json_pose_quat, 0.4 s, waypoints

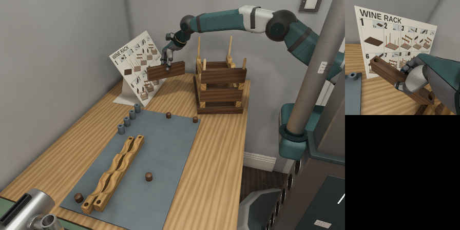R 205 740 948, -33 10 -94, 65 75 -15, 19, tips 15 29 123, 21 63 124, 4 63 125. Base. Camera -711 341 1403, 74 30 -60, 36 -93 -3
{"arm": {"position": [0.205, 0.740, 0.948], "rotation": [0.174, -0.356, -0.918, 0.015], "gripper": 0.019, "thumb": [0.015, 0.029, 0.123], "index": [0.021, 0.063, 0.124], "middle": [0.004, 0.063, 0.125]}, "base": [0.000, 0.000, 0.000]}

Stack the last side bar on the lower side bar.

{"arm": {"position": [0.306, 0.687, 1.056], "rotation": [0.173, -0.423, -0.889, 0.006], "gripper": 0.005, "thumb": [0.017, 0.047, 0.118], "index": [0.021, 0.049, 0.120], "middle": [0.004, 0.056, 0.122]}}
